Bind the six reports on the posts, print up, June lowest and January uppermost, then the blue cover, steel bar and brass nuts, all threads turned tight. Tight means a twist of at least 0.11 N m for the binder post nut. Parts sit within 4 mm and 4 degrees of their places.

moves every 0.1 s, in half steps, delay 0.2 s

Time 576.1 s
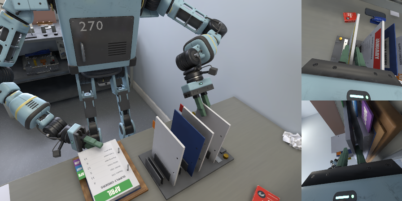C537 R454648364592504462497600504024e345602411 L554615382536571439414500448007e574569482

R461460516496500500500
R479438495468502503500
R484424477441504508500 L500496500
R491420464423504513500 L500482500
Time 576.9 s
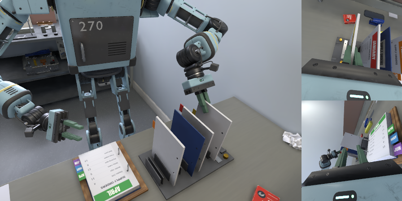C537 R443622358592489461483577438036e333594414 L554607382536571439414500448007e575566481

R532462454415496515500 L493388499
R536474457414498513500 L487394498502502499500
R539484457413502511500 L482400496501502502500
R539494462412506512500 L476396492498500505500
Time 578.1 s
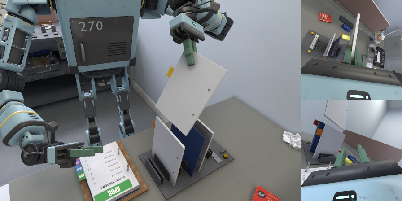C537 R464616335594468485468435431036e367603398 L523563369510566425434448446007e568560458

L411570449510482540500
L422564455512484532500
L433558463512486523500
L449544472508490516500
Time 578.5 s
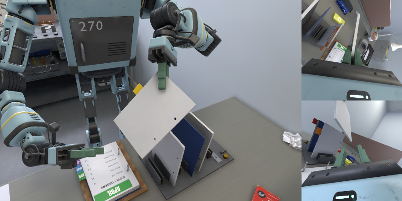C537 R464616335594469485467435431036e367603398 L504578358499571429460435435007e554571446

L462532479504496512500
L480516488501498506500
L494504497
hold
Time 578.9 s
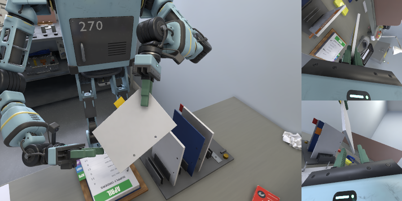C537 R464616335594469485467435431036e367603398 L495585353496574433469435431007e547575441

hold
hold
hold
L501498502
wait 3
R526490498
R554480495
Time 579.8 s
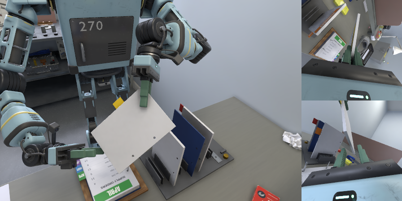C537 R464616335594469485467435431036e367603398 L495585353496574433469435431007e547575441

R560478494499500503500
R548484493
R533490494
R520494499500500500464
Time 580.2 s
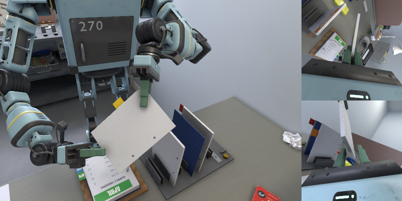C537 R474612334594469485468435431036e374602395 L496585353496574433469435431007e547575441

R509496500
hold
hold
R500500500
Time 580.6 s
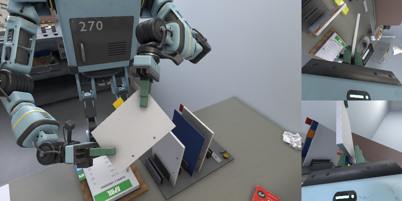C537 R478611334594470485468435431007e376602395 L495585353496574432469435431007e547575441

hold
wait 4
L500500500500500500537
hold
hold
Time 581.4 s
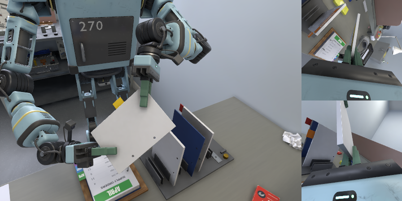C537 R478611334594470485468435431007e376602395 L495585353496573432469435431007e547575442

hold
hold
hold
hold
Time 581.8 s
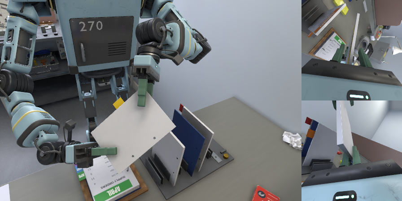C537 R478611334594470485468435431007e376602395 L495585353496573432469435431044e547575442

hold
R494506497 L501496506
R482518491 L502486512
R468532485502500499500 L503480519
R453544479 L501478520
R437538483521496498500 L499484516
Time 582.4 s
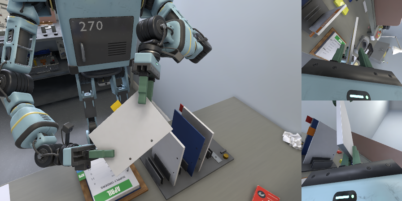C537 R474615332594470485468435431007e377602395 L496582355496573432469434431044e548574442

R424514497557490497500 L499490507
R422496511583484495500 L495508503503502501500
R433488523592484491500e397474510 L483528507505502502500
R451492532593486488500e412474512 L474550511510504502500
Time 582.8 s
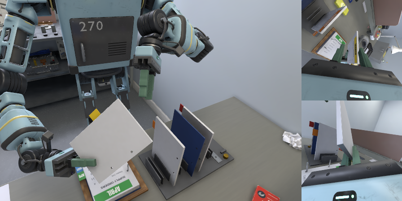C537 R457619331595474480473474407007e364600396 L495582358495574433469435430044e549574442

R465500536592488486500 L468566512513504502500
R476512541591492484500 L464576514516504505500
R489520544591496484500 L460580514516506505500
R502530546589498485500 L459580517515506503500
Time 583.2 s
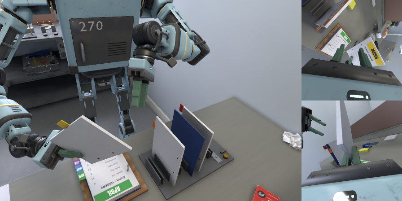C537 R450619338594480472480535408007e348596400 L489594360492580440469441426044e545579443

R511536546589498485500 L462576518515506503500
R519544549586500487500 L468564512513504504540
R523548549581500487500 L473552509511504503540
R522544543570500488500 L481540507508504503540
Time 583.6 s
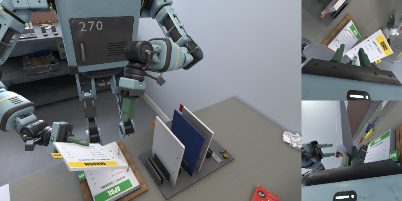C537 R452627348593493463487587452007e343597405 L481610363487586450467449421044e540585444

R517536534554500490500 L486530507507502501540
R516526526537500492500 L489522506504502500540
R512518519526500493500 L493516504503500501540
R509514513518500495500 L495512503503500501540
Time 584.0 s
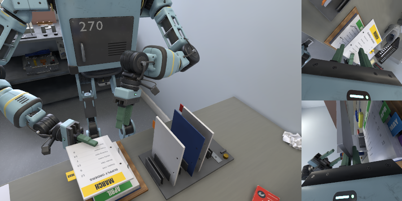C537 R456636356592502462495600493007e344599407 L477617364485588455466452419049e537587444

R506510508512500498500 L495510503503500501533
R505506504508500498500
L500502500
hold
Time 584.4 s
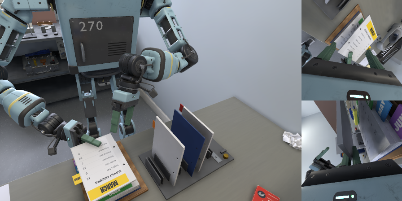C537 R458639358593505462497600506007e345600407 L476620365484589456466454418096e536588444

L500500500
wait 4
R513498511497504499500 L521488505496508484460
R522498520 L544476511492516468460
R518502518497504499500 L563466517488522455460
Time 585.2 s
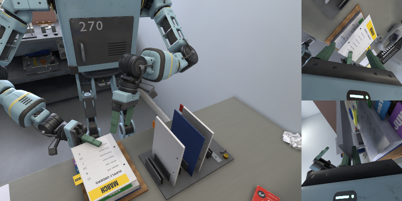C537 R458638358592504462497600505007e346601409 L476619365485589456465454418096e537587444

R507504505 L571462520488524446460
R501506502 L574460516489526440461
R499504498 L570460509491526439500
R500506500 L562462502494524445500
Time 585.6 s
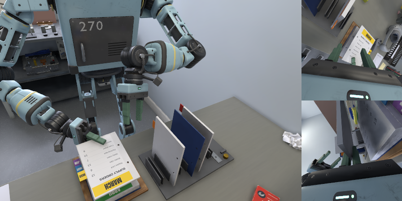C537 R461639361591504460498600504007e348604412 L490612369509585449437465430044e546578443

R501510502 L552466496496522453500
R500514500 L544474493498518461500
R500518500 L532480492499512471500
R500518500 L518488495499506485500
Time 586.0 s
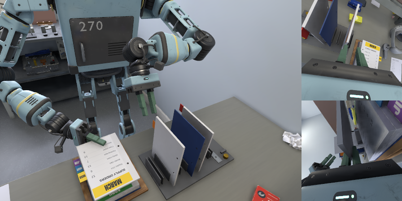C537 R461642361591504460498600504007e349604412 L504604369533573440416494446026e552569442

R500520500 L504496500500502496500
R500520500
R500518500
R500510500
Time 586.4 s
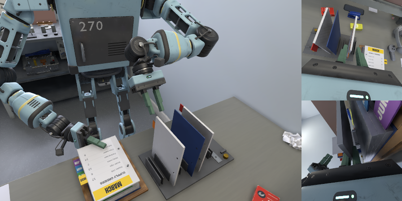C537 R461646361591504460498600504007e351605411 L506602368536571439414499449026e552567442

hold
L500500500
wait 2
R500498500499498498510 L514524479
R500496500499498498507 L526548459
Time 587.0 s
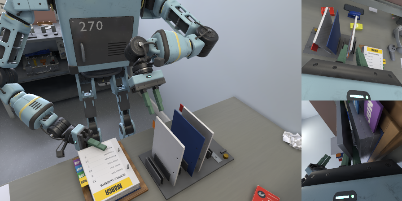C537 R461647361591504460497600504007e351605411 L506602368536571439414499448026e552567442

L527554457
R498504501 L521546462500500500500
R483500507 L516530474
R461500516 L510518484500500500474
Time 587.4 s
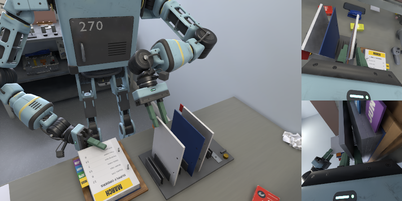C537 R461647361592504460498600504014e351605410 L511612359536571440414500448026e551570442

R432502529 L503508494
R416500537
R434480530
R463460515496500500500
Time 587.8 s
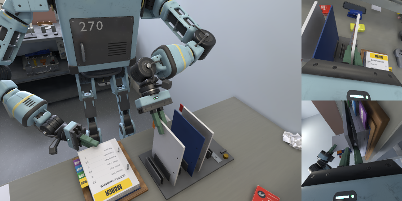C537 R448647367592504460497600504014e341601414 L513615357536571440414500448007e550570442

R484440504470496507500 L500500500
R495428496439492513500 L500498500
R504426487420490519500 L500484500
R510430479414488520522 L499462498
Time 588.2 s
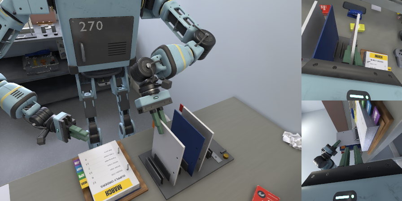C537 R443635368593500463492598481014e332595416 L513615357536571440414499448007e550570442

R516432469413488518500 L501428497
R520440460411490515500 L499404498497498504500
R522452455411494510500 L490398498489488531500
R525462453410496508500 L479408495481476559500
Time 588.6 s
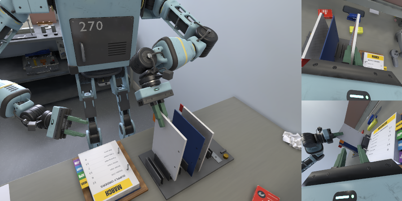C537 R447619361596491474484556419036e333592410 L512598357534572439415495447007e552564440

R529472451410498508500 L472430494480468571500
R531480450410500508500 L467452492483466572500
R534490449411504506500 L458476488487470565500
R538498447411508503500 L452490486491476556500
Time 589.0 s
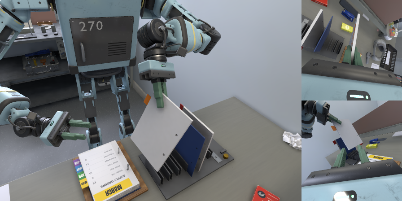C537 R453613350597483484483490402036e341594403 L506585356509575435445449434007e554566443

R537506449423512499500 L451500485494484541500
R535508450436516495500 L455504487496490527500
R530510458453516493500 L471504492498496514500
R522508468469514492500
